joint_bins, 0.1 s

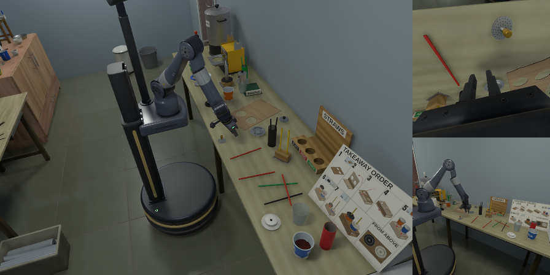R joints 49 48 103 47 28 -103, 394 -267 872, 35 11 -93, -23 97 3, 24. Torso joints 570. Base. Camera 14 -1531 1938, 13 76 -63, 96 -25 -11

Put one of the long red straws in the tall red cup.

137 133 122 124 129 128 55 128 128 128 128
